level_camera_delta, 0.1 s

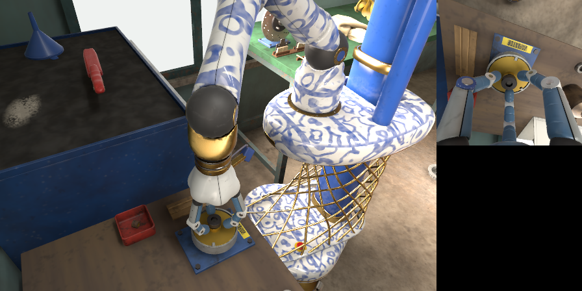R -9 497 372, 0 100 1, 27 1 -96, 34, tips 0 -25 147, 22 12 147, -21 13 147. Camera 1366, 0 64 77, 100 0 0

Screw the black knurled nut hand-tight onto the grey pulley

R500500500500443500499t500500500i500500500m500500500
